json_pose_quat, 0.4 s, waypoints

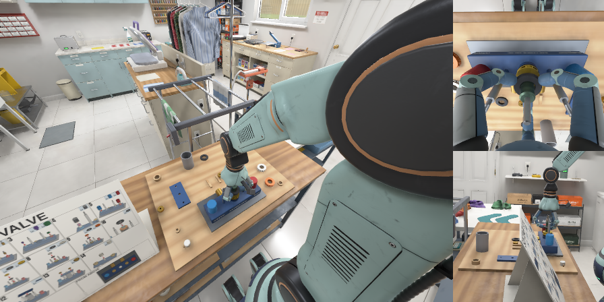R 296 -34 108, 0 0 -100, 51 86 0, 39, tips 0 -29 132, 24 12 132, -24 12 132. Base. Camera 43 165 634, 60 -39 -69, -55 -84 0
{"arm": {"position": [0.296, -0.034, 0.108], "rotation": [0.002, -0.264, -0.964, 0.000], "gripper": 0.039, "thumb": [0.000, -0.029, 0.132], "index": [0.024, 0.012, 0.132], "middle": [-0.024, 0.012, 0.132]}, "base": [0.000, 0.000, 0.000]}

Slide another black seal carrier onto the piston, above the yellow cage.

{"arm": {"position": [0.297, -0.034, 0.091], "rotation": [0.001, -0.264, -0.964, 0.000], "gripper": 0.024, "thumb": [0.000, -0.019, 0.127], "index": [0.010, 0.004, 0.124], "middle": [-0.011, 0.005, 0.124]}}
